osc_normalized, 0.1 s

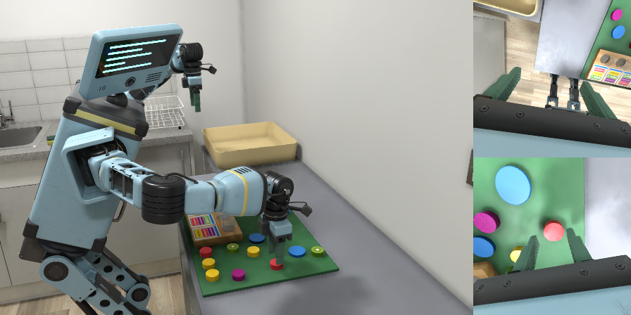R 494 -470 50, -1 1 -100, 5 -100 -1, 47. L 398 216 327, 0 0 -100, 0 -100 0, 100. Base. Camera 170 -1415 717, 22 91 -35, 97 -25 -4

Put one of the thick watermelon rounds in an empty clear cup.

[0.001, -0.006, -0.005, 0.000, 0.000, 0.000, 0.14, 0.000, 0.000, 0.000, 0.000, 0.000, 0.000, -0.82, 0.000, 0.000, 0.000]
